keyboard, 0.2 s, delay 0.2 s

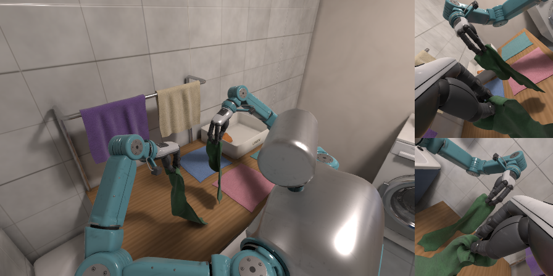R 30 442 713, -20 96 -21, -65 -29 -71, 1, tips 15 35 125, 21 50 126, 3 51 127. L -116 452 560, 14 97 22, -52 26 -81, 0, tips 15 -35 125, 22 -50 126, 4 -48 125. Base. Camera 762, -1 51 86, 100 1 0

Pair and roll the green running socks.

R> d11 r12 w14 k1 j1 x1 L> d11 r12 w14 i1
